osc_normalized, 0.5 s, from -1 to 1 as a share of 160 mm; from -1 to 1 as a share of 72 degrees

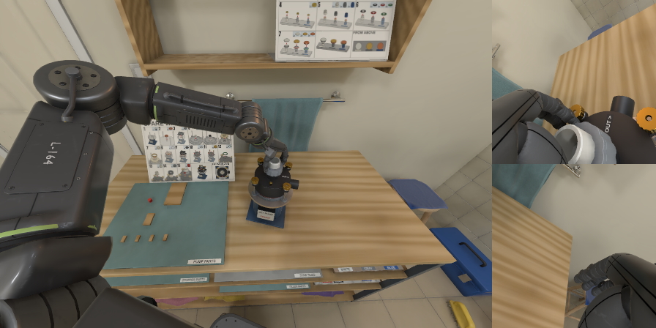R 419 -384 383, 0 0 -100, 100 0 0, 81, tips 13 -10 103, 18 89 104, 3 90 105, -11 90 102, -24 88 86. L 537 60 255, -1 1 -100, -79 61 2, 53, tips 13 -7 105, 20 -73 105, 5 -73 105, -8 -34 49, -18 -33 44. Base. Head 18 42. Camera 133 25 616, 71 23 -67, 31 -95 0

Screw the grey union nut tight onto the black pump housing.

[0.000, 0.000, 0.000, 0.000, 0.000, 0.000, -1.00, 0.000, 0.000, 0.000, 0.000, 0.000, 0.000, 0.000, 0.000, 0.000, 0.000, 0.000, 0.000, 0.000, 0.000, 0.000, 0.006, -0.003, 0.002, 0.002, 0.004, -0.757, 0.10, 0.013, -0.167, -0.043, -0.002, 0.084, -0.014, -0.002, 0.071, -0.024, 0.001, -0.006, -0.003, -0.002, -0.006, -0.006, 0.000, 0.000, 0.000, 0.000, 0.000]
